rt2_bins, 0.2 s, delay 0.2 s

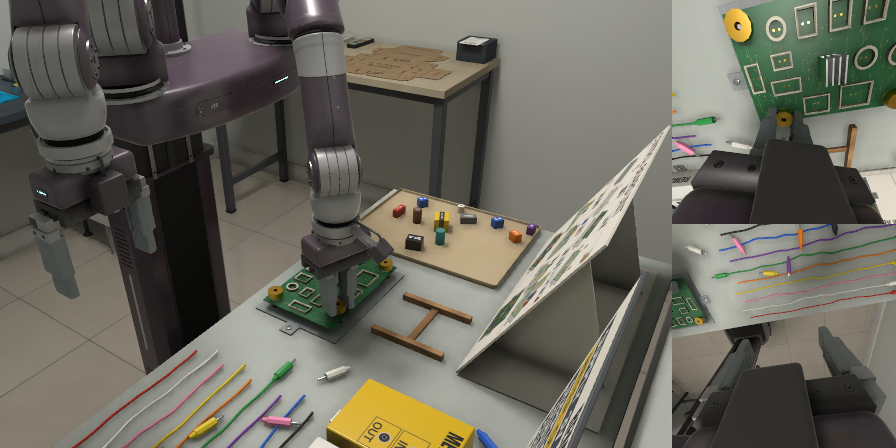R 299 -428 243, 0 1 -100, 0 -100 -1, 94. L 405 -131 42, 0 0 -100, 37 93 0, 22. Base. Camera 833 -739 606, -50 71 -50, 82 57 -2

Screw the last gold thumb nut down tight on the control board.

0 128 128 128 128 128 128 0 129 128 129 129 128 128 206 128 128 128
